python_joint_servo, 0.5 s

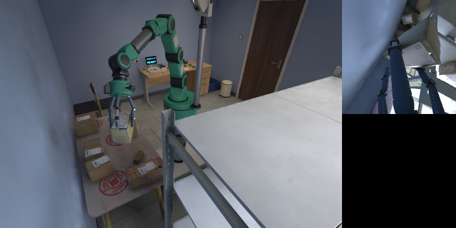R joints -36 23 3 83 25 41 48, 725 612 727, 26 53 -80, -35 -72 -59, 97. Torso joints 278. Camera 843 1280 1190, -42 -73 -53, -87 50 0
arm.servo_j([-0.635, 0.404, 0.053, 1.442, 0.435, 0.711, 0.833])
arm.gripper.move(0.097)
torso.move(0.278)

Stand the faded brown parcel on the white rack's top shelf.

arm.servo_j([-0.721, 0.381, -0.012, 1.347, 0.302, 0.839, 1.064])
arm.gripper.move(0.095)
